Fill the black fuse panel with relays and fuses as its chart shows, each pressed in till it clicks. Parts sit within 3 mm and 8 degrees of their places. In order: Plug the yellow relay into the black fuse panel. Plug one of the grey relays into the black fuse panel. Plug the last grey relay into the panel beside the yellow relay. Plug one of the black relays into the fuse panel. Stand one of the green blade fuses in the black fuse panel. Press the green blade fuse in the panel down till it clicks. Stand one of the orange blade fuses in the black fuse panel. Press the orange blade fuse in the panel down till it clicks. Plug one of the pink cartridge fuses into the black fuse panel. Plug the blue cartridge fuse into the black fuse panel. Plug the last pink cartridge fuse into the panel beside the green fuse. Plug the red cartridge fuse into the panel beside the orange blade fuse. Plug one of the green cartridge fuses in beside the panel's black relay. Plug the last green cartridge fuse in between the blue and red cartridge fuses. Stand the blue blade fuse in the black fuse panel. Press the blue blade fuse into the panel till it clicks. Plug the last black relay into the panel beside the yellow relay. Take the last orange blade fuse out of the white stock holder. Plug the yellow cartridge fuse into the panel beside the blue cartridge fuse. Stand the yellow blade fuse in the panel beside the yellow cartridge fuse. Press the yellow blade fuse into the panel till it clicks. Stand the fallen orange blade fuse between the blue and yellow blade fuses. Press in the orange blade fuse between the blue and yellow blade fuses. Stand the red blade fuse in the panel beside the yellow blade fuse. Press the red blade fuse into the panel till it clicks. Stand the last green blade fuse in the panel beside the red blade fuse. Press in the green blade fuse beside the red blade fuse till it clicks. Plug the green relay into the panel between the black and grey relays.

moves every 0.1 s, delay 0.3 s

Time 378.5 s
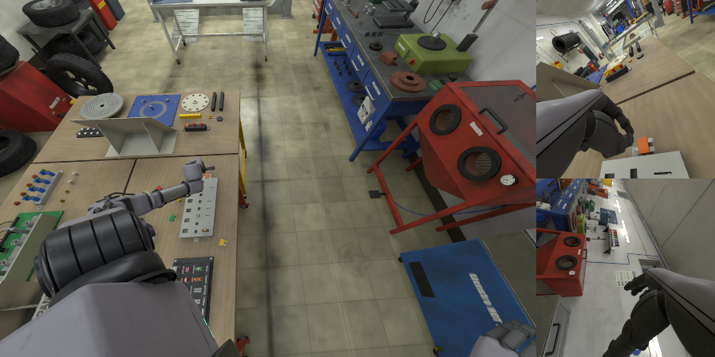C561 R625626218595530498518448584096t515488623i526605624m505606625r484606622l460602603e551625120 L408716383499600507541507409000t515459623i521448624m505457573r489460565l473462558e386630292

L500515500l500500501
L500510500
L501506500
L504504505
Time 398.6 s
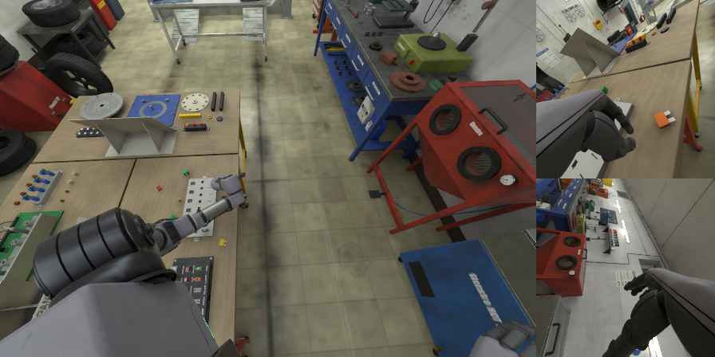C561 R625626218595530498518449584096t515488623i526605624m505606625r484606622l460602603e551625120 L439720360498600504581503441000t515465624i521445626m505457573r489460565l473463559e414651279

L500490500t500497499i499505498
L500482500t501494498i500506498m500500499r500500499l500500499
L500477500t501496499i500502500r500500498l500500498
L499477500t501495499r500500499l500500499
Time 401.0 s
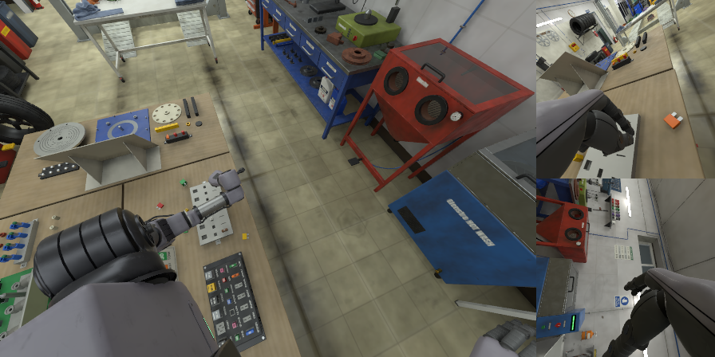C561 R625622212595531496520449583096t515488623i526605624m505606625r484606622l460602603e550620115 L441706358498600503579504439000t514458624i521449625m505456568r488459561l473461555e411645279

hold
hold
L501501502499504500500
L501502504499509500500t500500499i500500499
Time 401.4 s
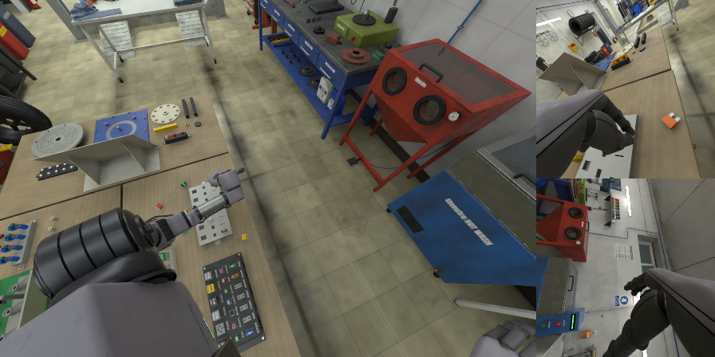C561 R626622213595530497519448583096t515488623i526605624m505606625r484606622l460602603e550621116 L441706358498600503580503440000t514458624i521449626m505456568r488459561l473461555e410645279

L501502507499514500500t500512500i501489501m500500503r500501503l500501502
L502503508498517500500t500521500i502479501m500500505r500501505l500501504
L503503509498519499500t500521500i502479500m500500505l500501504
L503503509498520499500
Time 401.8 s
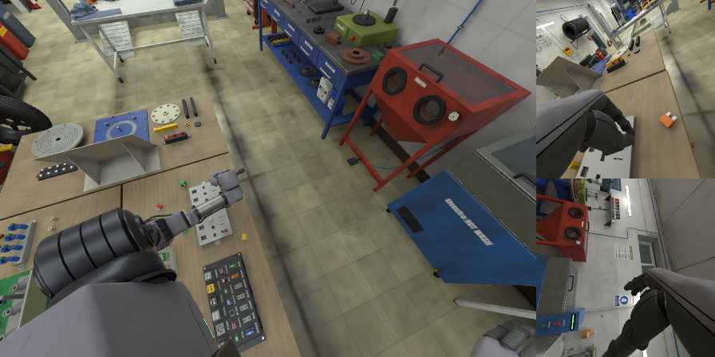C561 R626622213595530497519448583096t515488623i526605624m505606625r484606622l460602603e550621116 L442707359498600502574503433000t514459624i521448626m505456569r488459561l473461555e409644279

L502503509498520500500t501505500
L503504509498519500500i500499500
L504503509499519499500
L503503508499519499500
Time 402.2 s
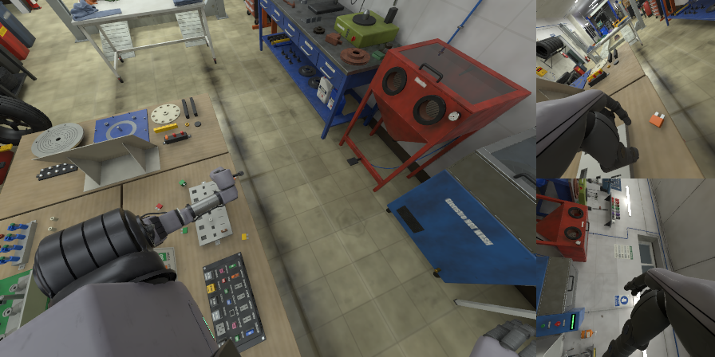C561 R626622213595530497519448583096t515488623i526605624m505606625r484606622l460602603e550621116 L443708363499600499553500415024t514481624i523426626m505456574r489460566l473463559e405642280

L502503508499519500500t500499500i500501500
L503503508499519500500
L503503508499519500500
L502503508499519500500
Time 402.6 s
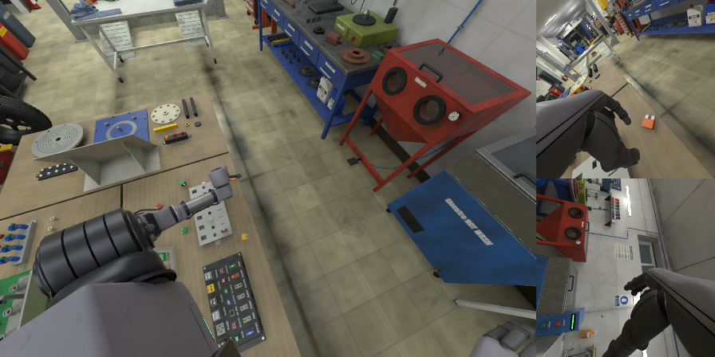C561 R626622213595530497519449583096t515488623i526605624m505606625r484606622l460602603e550621116 L444710366499600497527498404025t515481624i523426626m505456574r489460566l473463559e401639282

L502502508499519500500
L502502508499519500500
L502503507500519500500
L503503506501519500500
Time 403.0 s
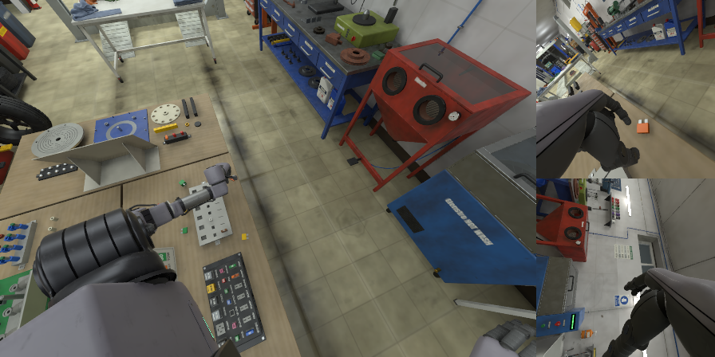C561 R626622213595530497519449583096t515488623i526605624m505606625r484606622l460602603e550621116 L445711370497600496499496400024t515481624i523427626m505456574r489460566l473463559e398636285

L503503506501519499500
L502502506501519499500
L502501506502519500500
L501502505502519500500
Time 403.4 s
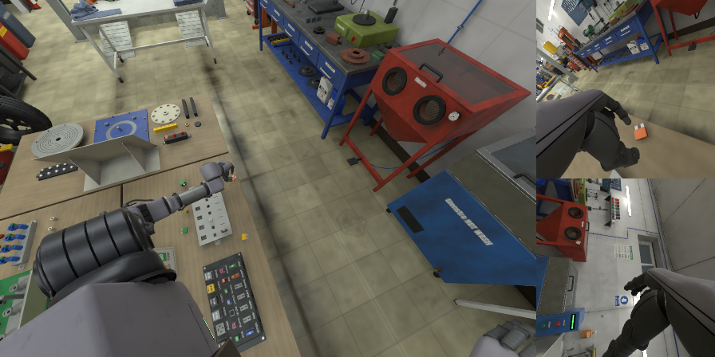C561 R626622213595530497519449583096t515488623i526605624m505606625r484606622l460602603e550621116 L446712373496600497472496404024t515481624i523427626m505456574r489460566l473463559e396634288

L502502505503519500500
L502502505503519500500
L502502503504519500500
L502501503505519500500
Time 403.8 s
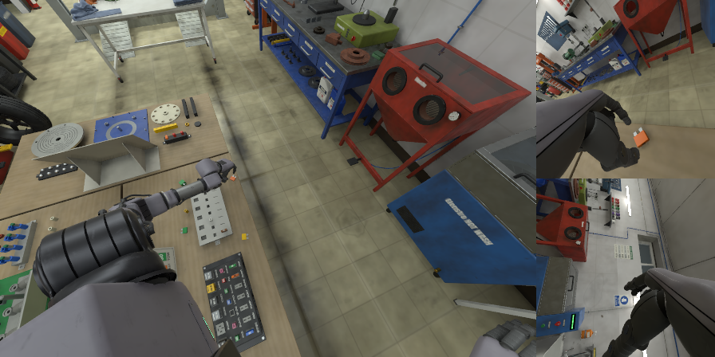C561 R626622213595530497519449583096t515488623i526605624m505606625r484606622l460602603e550621116 L447713375496600501446499416024t515481624i523427626m505456574r489460566l473463559e395632292

L501501502505519501500
L501501502505519501500
L501501502506519501500
L501501501507518500500
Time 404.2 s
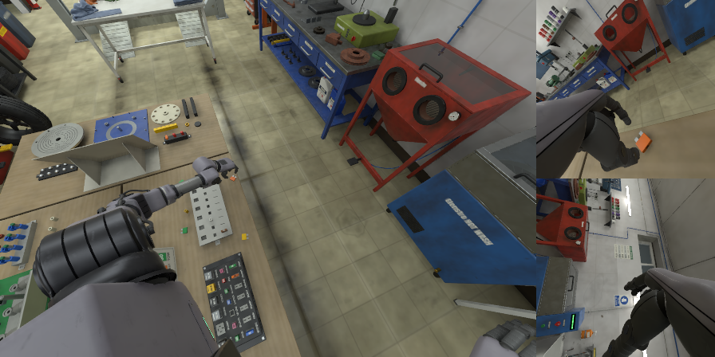C561 R626622213595530497519449583096t515488623i526605624m505606625r484606622l460602603e550621116 L448714377497600509425503434024t515481624i523427626m505456574r489460566l473463559e395630295

L501500500507518500500
L501500499508518500500
L501500499509518500500
L500501498509517500500
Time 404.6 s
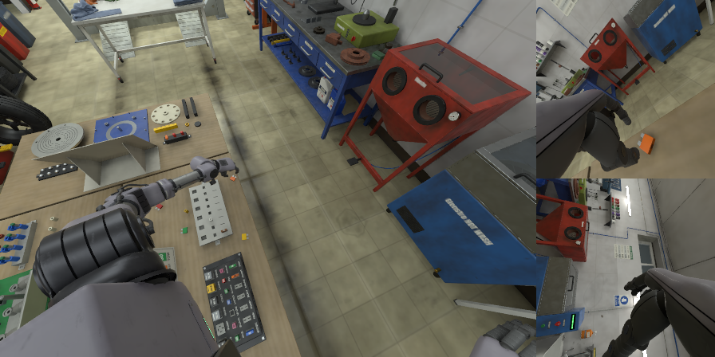C561 R626622213595530497519448583096t515488623i526605624m505606625r484606622l460602603e550621116 L449714378500598518410508456024t515481624i523427626m505456574r489460566l473463559e394627298

L500500498509517500500
L500499498509517500500
L499499497509517500500
L499499496510517500500
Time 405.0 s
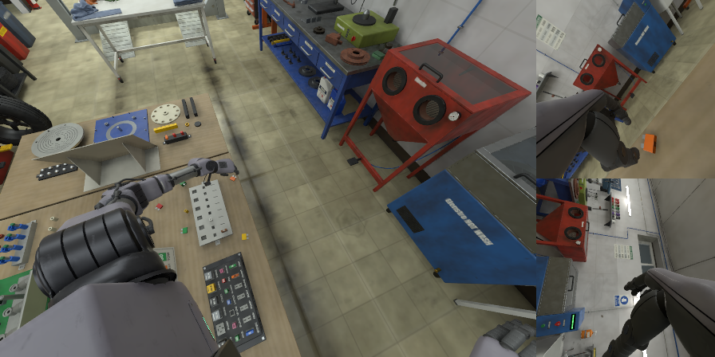C561 R626622213595530497519448583096t515488623i526605624m505606625r484606622l460602603e550621116 L449714378505596529403511478024t515481624i523427626m505456574r489460566l473463559e393624301

L498499496511516499500
L498499496511516498500
L497498496511515497500
L497497496511515497500
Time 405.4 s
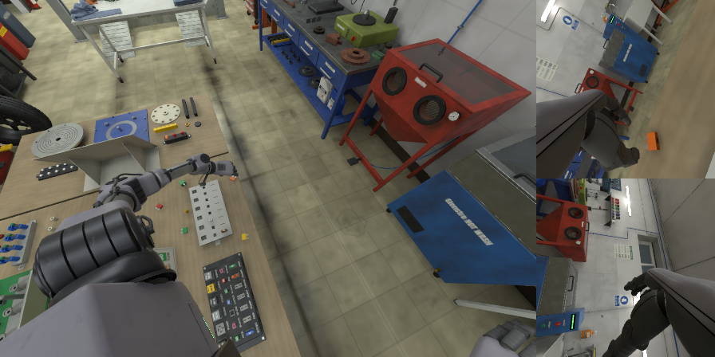C561 R626622213595530497519448583096t515488623i526605624m505606625r484606622l460602603e550621116 L449714377515590542401513508024t515480624i523427626m505456574r489460566l473463559e392621304

L497498496509511498500
L499499497507508498500
hold
L500500500501502500500
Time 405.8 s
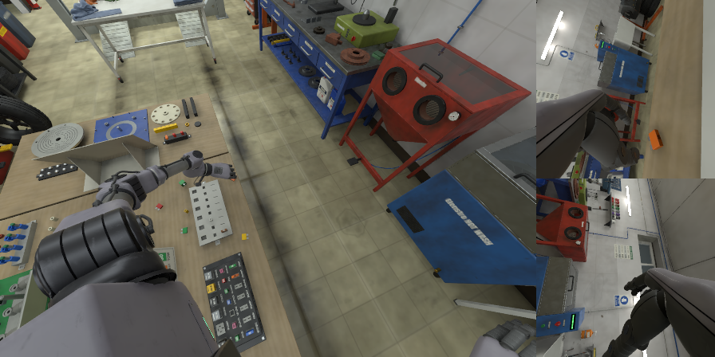C561 R626622213595530497519448583096t515488623i526605624m505606625r484606622l460602603e550621116 L448713375528581551406513530024t515480624i523427626m505456574r489460566l473463559e392620306

hold
hold
hold
hold
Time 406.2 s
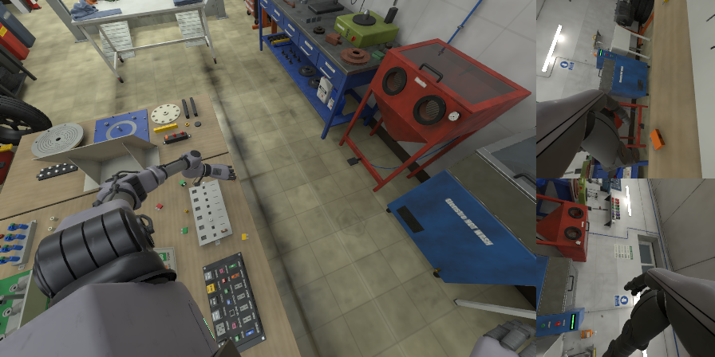C561 R626622213595530497519449583096t515488623i526605624m505606625r484606622l460602603e550621116 L448712375532579553408513536024t515480624i523427626m505456574r489460566l473463559e393620306

hold
L498510501
L497519503500501499500
L499524501
L500522501
L499519500
L500514500
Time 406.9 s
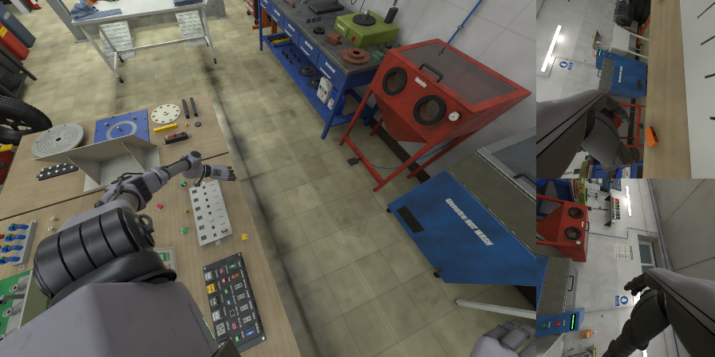C561 R626622213595530496519449583096t515488623i526605624m505606625r484606622l460602603e550621116 L447716376532579553408513536024t515480624i523427626m505456574r489460566l473463559e397623306

L500509500
L501506500
L500503500
hold
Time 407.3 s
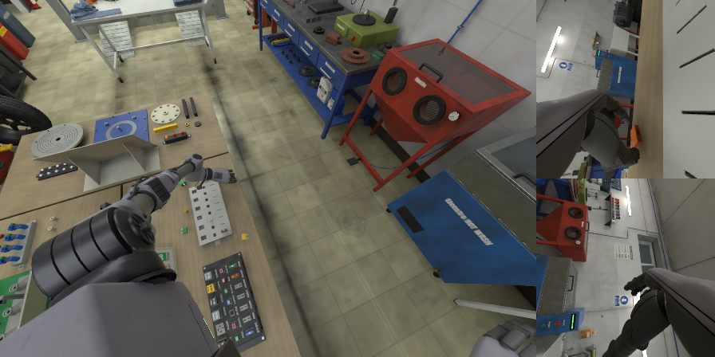C561 R626622213595530496519448583096t515488623i526605624m505606625r484606622l460602603e550621116 L447724376533578553408514537024t515480624i523427626m505456574r489460566l473463559e407628308

L500502499499500500500t502500501i500502500
Lt502497501i499505500
Lt502497501i499505500
Lt502496500i499506500
